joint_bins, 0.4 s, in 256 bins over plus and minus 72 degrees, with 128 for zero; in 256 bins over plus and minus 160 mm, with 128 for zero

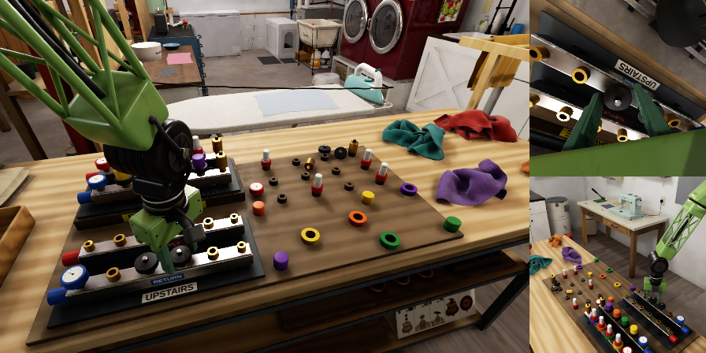R joints 4 21 132 1 27 -78, 598 -40 932, 0 1 -100, -95 31 0, 50. Torso joints 552. Base. Camera 302 -268 1367, 79 17 -59, 21 -98 0

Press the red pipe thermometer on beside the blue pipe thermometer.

129 125 122 128 137 126 130 128 128 128 128
